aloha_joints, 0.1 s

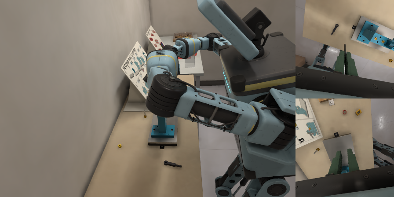R joints 98 80 -84 118 -90 92 -52, 367 -408 222, 0 0 -100, -100 0 0, 16. L joints 124 8 -94 100 -67 86 -82, 355 -35 329, -2 0 -100, 14 -99 0, 5. Torso joints 499. Base. Camera 270 783 851, 18 -84 -52, -98 -15 -11
[2.171, 0.146, -1.636, 1.738, -1.173, 1.500, -1.433, 0.04, 1.705, 1.400, -1.463, 2.065, -1.568, 1.605, -0.903, 0.14, 0.499, 0.000, 0.000, 0.000]

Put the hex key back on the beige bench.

[2.169, 0.141, -1.637, 1.729, -1.173, 1.502, -1.437, 0.00, 1.703, 1.399, -1.464, 2.058, -1.569, 1.603, -0.909, 0.14, 0.499, -0.009, 0.019, -0.002]
